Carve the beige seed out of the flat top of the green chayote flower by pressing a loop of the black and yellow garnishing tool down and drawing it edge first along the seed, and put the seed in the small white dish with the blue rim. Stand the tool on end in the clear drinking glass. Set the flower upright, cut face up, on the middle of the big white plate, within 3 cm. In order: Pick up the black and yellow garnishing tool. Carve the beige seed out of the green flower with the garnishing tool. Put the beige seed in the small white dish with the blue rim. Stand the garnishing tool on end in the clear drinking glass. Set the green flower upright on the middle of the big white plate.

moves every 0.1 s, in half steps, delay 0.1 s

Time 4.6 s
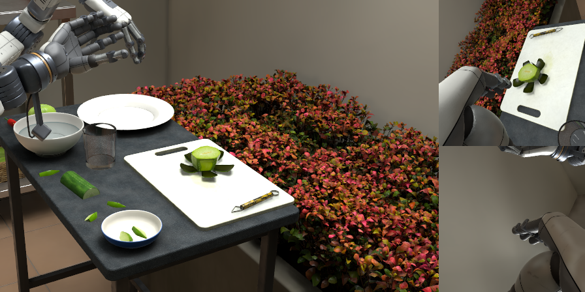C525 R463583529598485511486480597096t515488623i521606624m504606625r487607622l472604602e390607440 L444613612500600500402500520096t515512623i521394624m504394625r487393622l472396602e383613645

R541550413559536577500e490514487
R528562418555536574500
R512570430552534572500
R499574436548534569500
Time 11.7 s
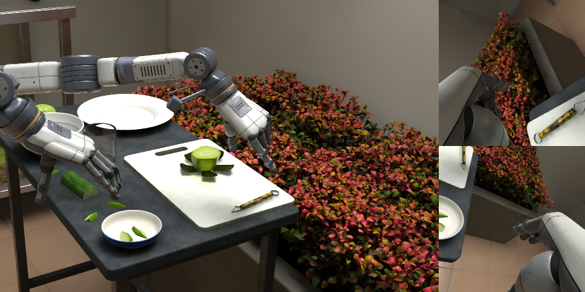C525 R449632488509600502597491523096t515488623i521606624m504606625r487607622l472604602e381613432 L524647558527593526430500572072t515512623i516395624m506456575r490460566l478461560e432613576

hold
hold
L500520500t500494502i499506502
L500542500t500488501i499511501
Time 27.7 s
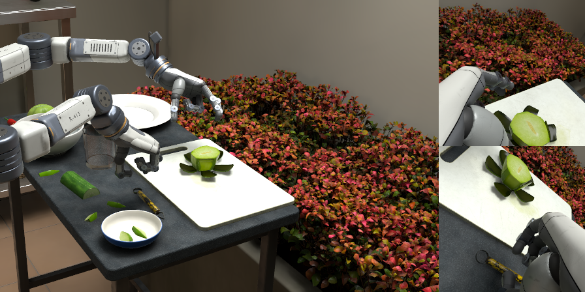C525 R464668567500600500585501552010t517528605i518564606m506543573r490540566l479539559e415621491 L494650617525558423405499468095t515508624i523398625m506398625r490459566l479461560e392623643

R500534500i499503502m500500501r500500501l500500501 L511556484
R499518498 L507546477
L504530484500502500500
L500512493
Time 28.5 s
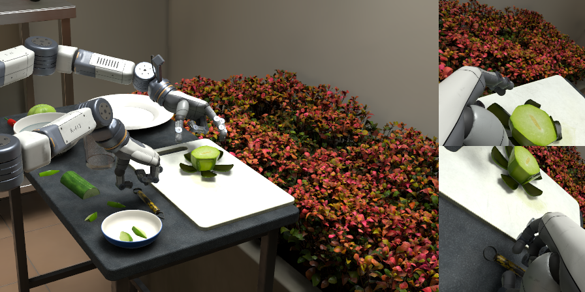C525 R464672567500600500585500552013t517527606i517567608m506543575r490540566l479539560e415623491 L496660613526556421405500468095t515508624i523398625m506398625r490459566l479461560e394625642

R505506504
R508516509
R506524510
R507528508
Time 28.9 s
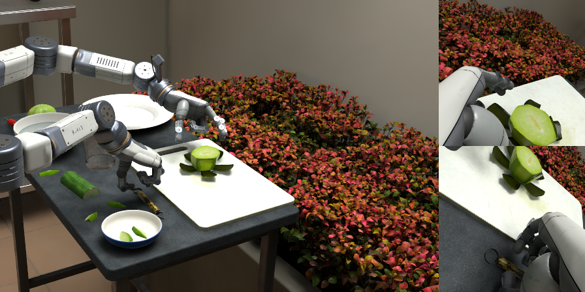C525 R465675568500600500585500552013t517527606i517567608m506543575r490540566l479539560e415625493 L496660613526556421405500468095t515508624i523398625m506398625r490459566l479461560e394625642

R506528506
R502524503
R500516500
R499516498i500501500
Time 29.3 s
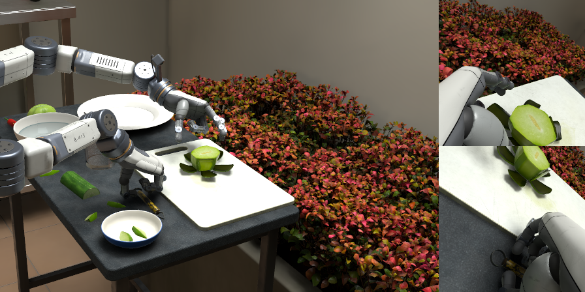C525 R466679569501600501585499552013t517527606i517566607m506543574r490540566l479539560e414628494 L496660613526556421405500468095t515508624i523398625m506398625r490459566l479461560e394625642

R499516498
Ri500502501
hold
Ri499503502
hold
R499510498i499504502
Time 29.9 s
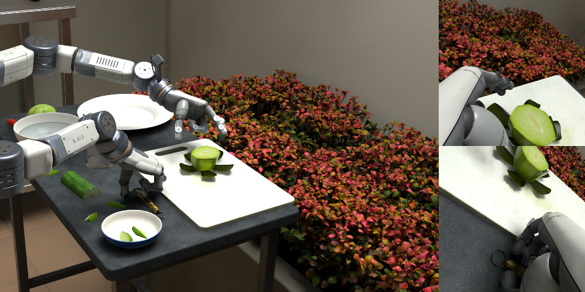C525 R466679569502600501585498552012t517527606i518565607m506543574r490540566l479539560e415628494 L496660613526556421405500468095t515508624i523398625m506398625r490459566l479461560e394625642

R499508498i499504502
R499506498i499504502
hold
Ri499504502
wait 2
R497504499
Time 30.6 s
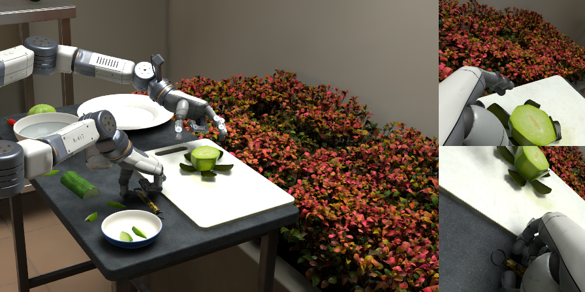C525 R466679569501600501585499552013t517527606i517567608m506543574r490540566l479539560e415628494 L496660613526556421405500468095t515508624i523398625m506398625r490459566l479461560e394625642

R496502500
R496504500
R494508501
hold
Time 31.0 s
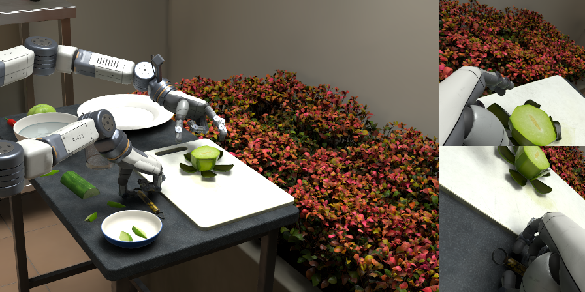C525 R465679569501600500586499552014t517527606i517568609m506543574r490540566l479539560e415628494 L496660613526556421405500468095t515508624i523398625m506398625r490459566l479461560e394625642

Ri500501500
hold
Ri500501500
Rt500505500i500495500 L502502499
Ri501495500 L502508492500498500500
Ri501494499 L502512485500496500500
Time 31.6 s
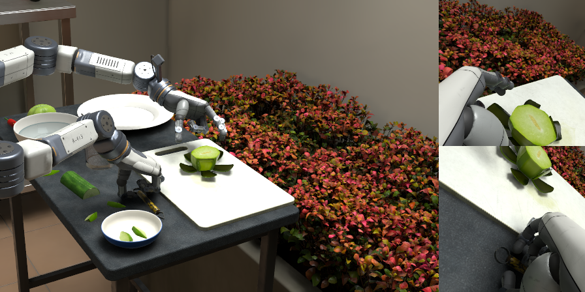C525 R465680569500600500586500552011t517529606i517566608m506543574r490540566l479539560e415628494 L496660613527556421405500468095t515508624i523398625m506398625r490459566l479461560e394625642

R500500500i501494499 L505518476500496500500
Ri500495500 L506522471500494500500
Rt500501500i500495500 L506522471500494500500
Rt500502500i500495500 L505518476500494500500
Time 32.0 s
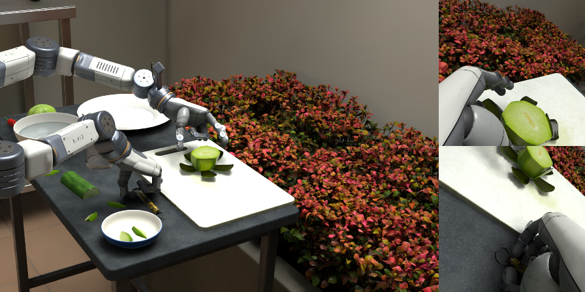C525 R465680569500600500586500552005t517532606i518560608m506543574r490540566l479539560e415628494 L497664609529556422406500465095t515508624i523398625m506398625r490459566l479461560e395625641

Rt500504500i500495500 L504514484
Rt500501500i500499500 L502508487500498500500
Rt501501498i501498498m500500499r500500499l500500499 L500506493
Rt501504497i501496496m500500497r500500497l501500497
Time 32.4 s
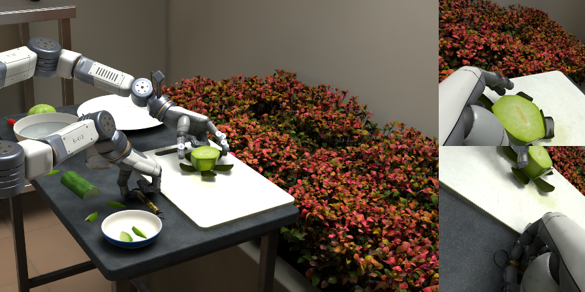C525 R465680569500600500586500552002t517533607i518557609m506543574r490540566l479539560e415628494 L498667604531556423408500462095t515508624i523398625m506398625r490459566l479461560e396626641

Rt501506497i501494496 L500500500
Rm500500497r500500497
Ri501494498m500500497r500500497l501500497
Rm500500497r500500497
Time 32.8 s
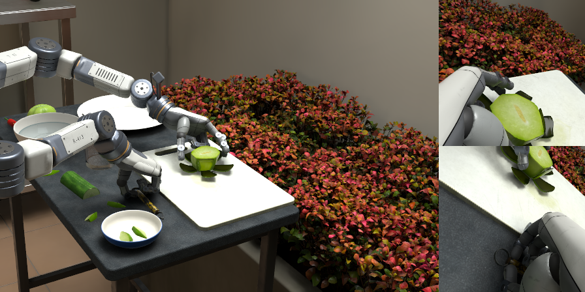C525 R465680569500600500586500552001t518534606i519556607m506543571r490540563l479539557e415628494 L498667604531556423407500462095t515508624i523398625m506398625r490459566l479461560e396626641

Rm500500497r500500497
Rm500500497r500500497l500500498
hold
Rm500500497r500501497l500500498
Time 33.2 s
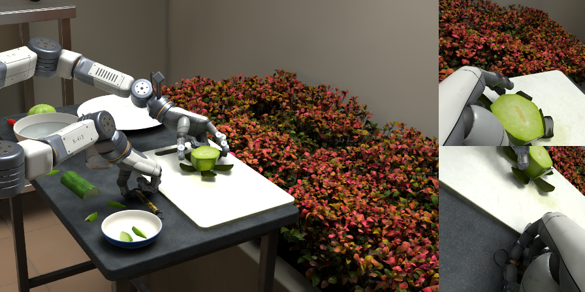C525 R465680569500600500586500552000t518534606i519556608m507543567r491540559l479539554e415628494 L498667604531556423408500462095t515508624i523398625m506398625r490459566l479461560e396626641

Rt500506497i501493496m500500497l500501498 Lt500493500i500506500m500505500
R500494500t501508496i502492495
R500486500i502491495m500501498r499501499 Lt500494500m500505500
R500476500t501509496i502490495r499501499l500501499 Lt500494500i500505500m500505500
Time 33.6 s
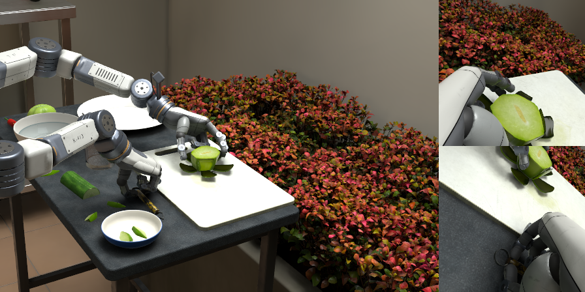C525 R465679569500600500586500552000t518535606i519556608m507544564r490541557l479540552e415627494 L498667604531556423408500462083t515501624i523404625m506403625r490459566l479461560e396626641

R500468500 Lt500493500i500505500m500505500
R500460500e502474499 Li500505500m500505500
R500456500m500501499r500502499l500501499e500470500 Lt500494500i500505500m500505500
R502456499 Lt500494500i500501500m500505500
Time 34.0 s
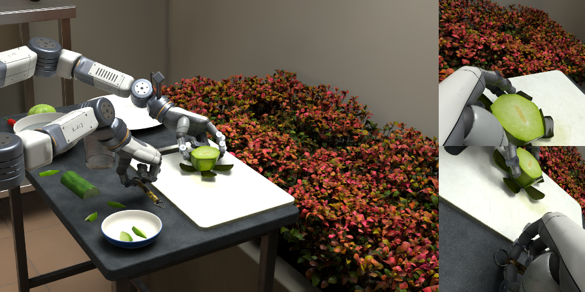C525 R465670569500600500585500552001t518535606i519556608m507545563r490542556l478541551e415622494 L498667604531556423408500462071t515495624i523409625m506409625r490459566l479461560e396625641

R500462500 Lt500495500m500505500
R500466500 Lt500499500m500505500
R501474502 Lt500501500m500505500
R501486502 Lt500497500i500502500m500501500
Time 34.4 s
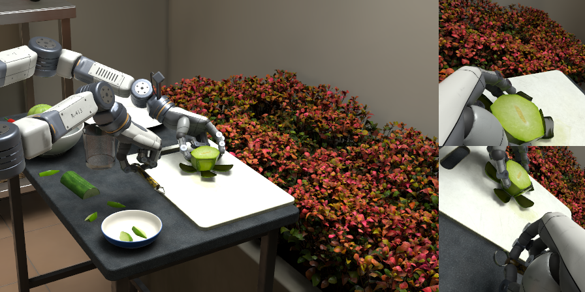C525 R465663569500600500585500552001t518535606i519556608m506545562r490543556l478542550e414619494 L498667604531556423408500462067t515493624i523409625m506414625r490459566l479461560e396625641

Lt500489500i500505501m500503500r500500499l500499498
Lt501481499i500508500m500505499r500500497l500500497
Lt501481499i500509501m500508499
Lt501482498i500510500m500509499r500500497l501500497
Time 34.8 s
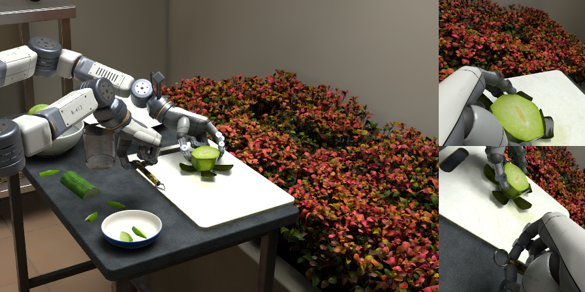C525 R465662569500600500585500552001t518535606i519556608m506545562r490543556l478542550e414619494 L498667604531556423408500462061t515488625i524411626m506414625r490459563l479461557e396625641

Li499511500m500510499r500500497
Ll501499498
Lr499500497l500500498
R502498499499498498500 L499500498
R509494495498490492500 L496494489500504500500i500509500m500508499r500500497l500500498
R517486493494482485500 L491490473500508500500
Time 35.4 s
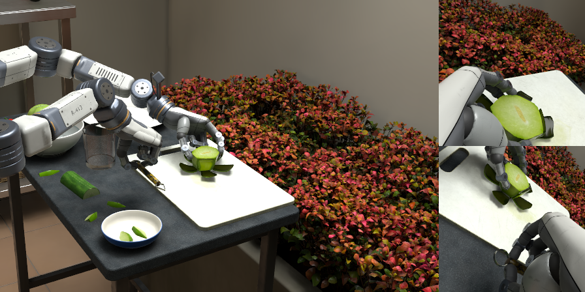C525 R465662569501600499585499553001t518535606i519556608m506545562r490543556l478542550e414618494 L498667604531556423407500462059t515488624i523412626m506415625r490460559l479461554e396625641

R525480487490472476500 L486490453499512498500
R533476485489466469500 L481494437499516498500r500499498l500499499
R536474483488462468500 L478498427500520500500
R536472483484458465500 L477498423500522500500
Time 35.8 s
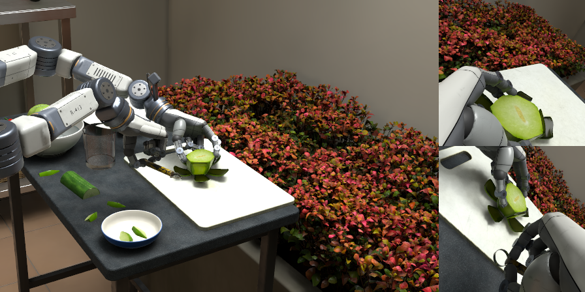C525 R472658566521598494570489571001t518535606i519556608m506545562r490543556l478542550e415617490 L494666593523556420404500472059t515488624i524412626m506415625r490459557l479460552e397625640

R538472482486458464500 L477498425500522500500r499499499l500499499
R538474482486458464500e498494473 L480498431500520500500
R537474480486458464500 L482500438500518500500
R537474480486458464500 L485500451500514500500
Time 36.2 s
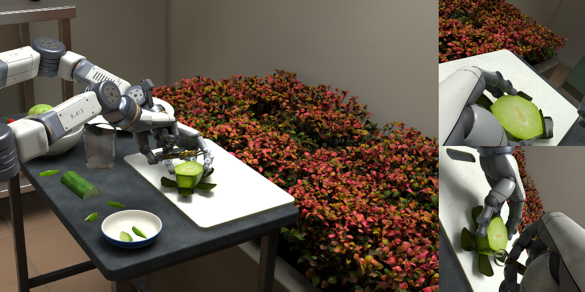C525 R482651562549587495540483590001t518535606i519556608m506545562r490543556l478542550e414616484 L489666576510556418401500488059t515488624i524412626m506415625r490458556l478459551e400625638

R539476479484458465500 L488504468498508501500
R540476481484458465500 L494508482498504501500
R540476481486460464500 L498508492
R537476480487460466500
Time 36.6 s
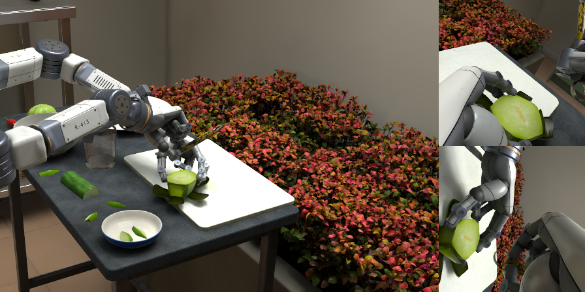C525 R491645558571571504506488599001t518535606i519556608m506545562r490543556l478542550e414620481 L487667570505556417400500494059t515488624i524412626m506415625r490458556l478459551e402626638

R530480484488466472500
R525484487490472476500
R520488491492480482500
R515492494495486487500e502500508
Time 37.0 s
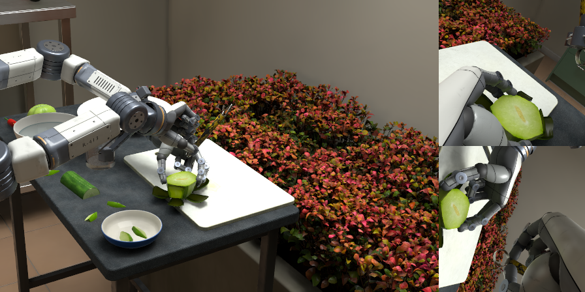C525 R498640555581556517482497598001t518535606i519556608m506545562r490543556l478542550e414623482 L487667570505556417400500494059t515488624i524412626m506415625r490458556l478459551e402626638

R508494498498492492500e502496503
Lt503484498i499509500r500499500
R500500500
Rt501508497i502490494
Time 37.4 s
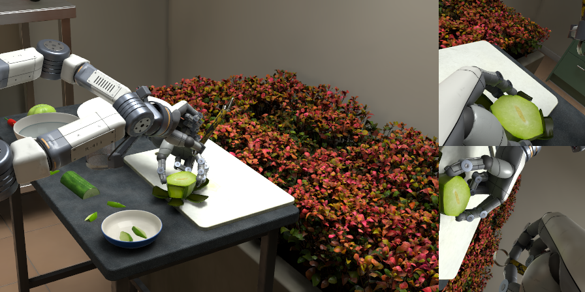C525 R499639554583553520477499597001t518535606i519556608m506545562r490543556l478542550e414623483 L487667570505556417400500494059t515488624i524412626m506415625r490458556l478459551e402626637

R499502503t501510495i502488492l500500501
R498510520499500498500t501515493i502485489m500500501e502498508
R496522540500500496500t502515492i501484488e501496518 Le501498502
R494532557502502492500t503516492e501496525
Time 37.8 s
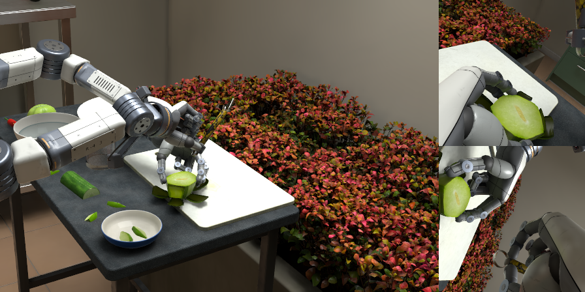C525 R499640556583552520477500597001t517535606i520555608m506545562r490543556l478542551e415623484 L487667570505556417400500494059t516488624i523412626m506416625r490457556l478459551e402625638

R494542564502502492500t503516492e501506537
R493548560501502495500 Lt500484498
R494546541500502496500
R495538526501500497500
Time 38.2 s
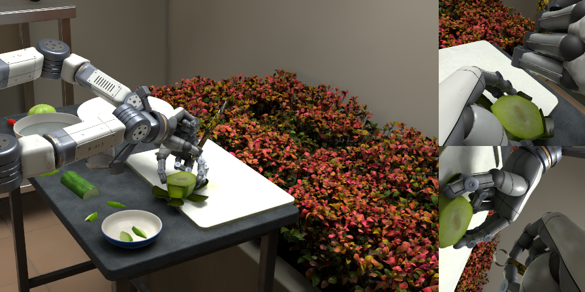C525 R498649569586548519478500598001t518535606i519555608m506545563r490543556l478542551e415624491 L487667570505556417400500494059t516488624i523412626m506416625r490457556l478459551e402625637

R496528514
R499514505
hold
R498500501
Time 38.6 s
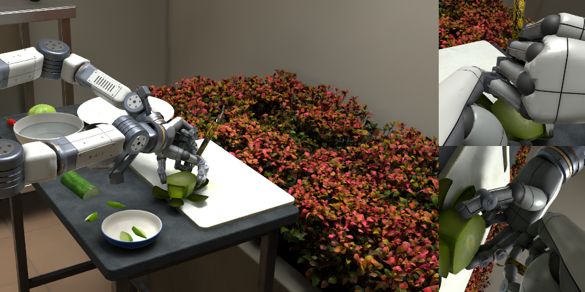C525 R498655573586547519479500598000t518535606i519555608m506545563r490543556l478542551e414628494 L487667570505556417400500494059t515488624i523412626m506416625r490457556l478459551e402625637

hold
R500500500
hold
R498506497500498500500
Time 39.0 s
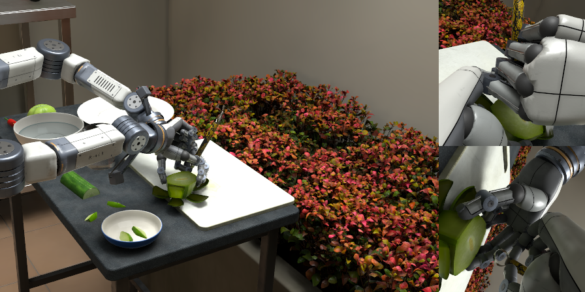C525 R497655573586547519479500598000t518535606i519555608m506545563r490543556l478542551e414628494 L487667570505556417400500494059t515487624i523412626m506416625r490457556l478459551e402625637

R499512494500496500500
R498514492500494500500
R498514492500494500500
R496514493500496500500
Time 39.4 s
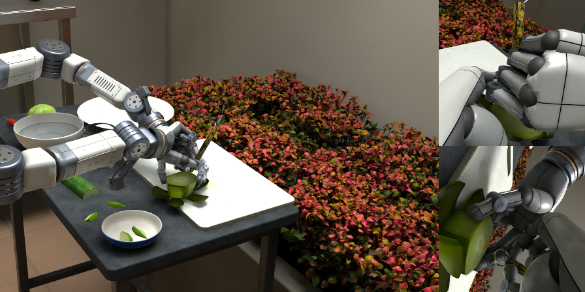C525 R497658572586547522475500597000t518535606i519555608m506545563r490543556l478542551e414631493 L487667570505556417400500494059t515487624i523412626m506416625r490457556l478459551e402625637

R497516495500496500500
R498514497
R499512498
R500510500
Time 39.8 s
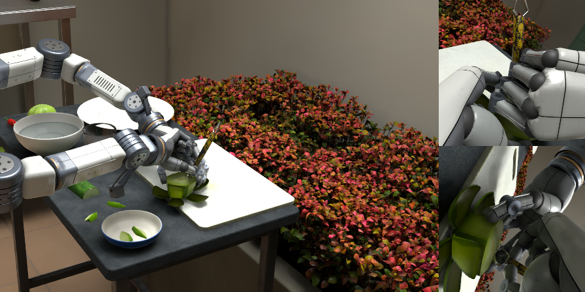C525 R496660571585547524473500596001t518535606i519555608m506545563r490543556l478542551e414633492 L487667570505556417400500494059t515488624i523412626m506416625r490457556l478459551e402625637

R498510501
R498510501
hold
hold
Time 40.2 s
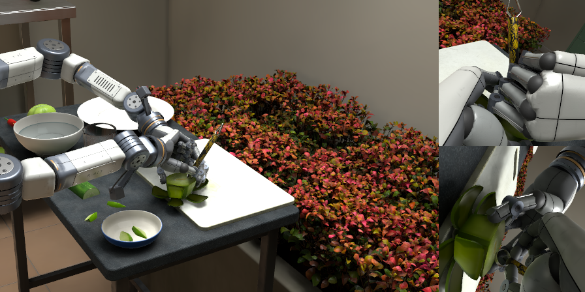C525 R496661571585546524473500596000t517535606i519555608m506545563r490543556l478542551e414634492 L486667570505556417400499494059t515488624i523412626m506416625r490457556l478459551e402625637

R497508499499500505500
R495508499496500509500
R494510497495500512500
R494510497496500516500
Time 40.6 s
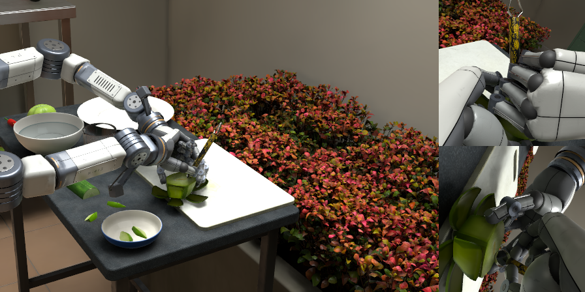C525 R496661571583551523473500596000t516535606i519555608m506545563r490543556l478542551e414632493 L486667570505556417400499494059t516488624i523412626m506416625r490457556l478459551e402625637

R492512498496500516500
R492512498495500515500
R491510496495500515500 L501498502501500497500
R489512497495500515500
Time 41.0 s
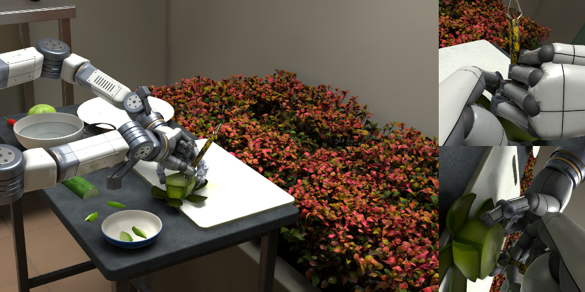C525 R494662570577560521474500596000t516535606i519555608m506545563r490543556l478542551e414630495 L486667570505556417400500494060t516489624i523412626m506416625r490457556l478459551e402625637

R486512496495500512500
R486514496496500509500 L504498502
R486514496497500506500 Lt499481498i500507500m500505499
R484514496
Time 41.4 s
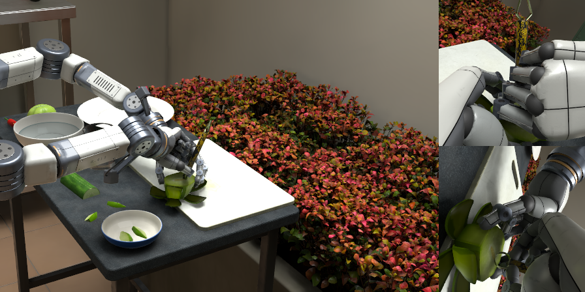C525 R492662570573565520474500597000t515535606i519555608m506545563r490543556l478542551e414629495 L486668570505556417400500494061t516490624i523413626m506417626r490457556l478459551e402625637

R484514496498498504500
R484514496499498505500
R485514498e500494484
R485514495498500504500
